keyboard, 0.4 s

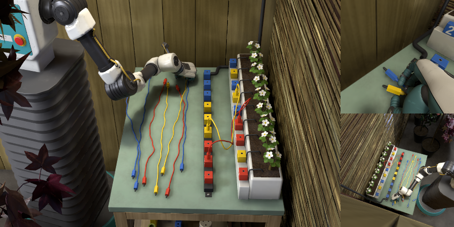R 21 1242 1716, -15 90 41, 94 0 34, 11, tips 17 29 106, 17 66 108, 7 44 74, -10 40 66, -21 39 59. Base. Camera 1242, -2 65 76, 100 4 0

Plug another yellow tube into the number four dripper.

> x7 thumb 0 4 0 index 1 -6 0
